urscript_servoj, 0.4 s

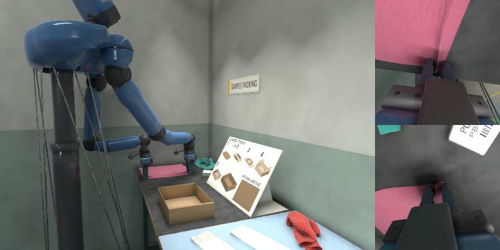R joints -23 35 48 0 -83 38, 588 -4 14, 1 0 -100, -27 -96 0, 22. L joints -31 -13 112 0 -99 15, 313 75 14, 0 0 -100, -28 -96 0, 22. Torso joints 722. Base. Camera -211 -1197 462, 55 83 -10, 83 -55 -1
servoj([-0.3958, 0.6128, 0.8417, -0.0022, -1.4487, 0.6708]) # right
rq_move(195) # right
servoj([-0.5435, -0.2321, 1.9581, -0.0013, -1.7275, 0.2599]) # left
rq_move(195) # left
set_torso([0.722])
set_base([0.000, 0.000, 0.0000])

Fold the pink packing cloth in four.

servoj([-0.3958, 0.6152, 0.8340, -0.0024, -1.4437, 0.6709]) # right
rq_move(208) # right
servoj([-0.5432, -0.2318, 1.9514, -0.0015, -1.7210, 0.2596]) # left
rq_move(208) # left
set_base([0.000, 0.000, 0.0001])
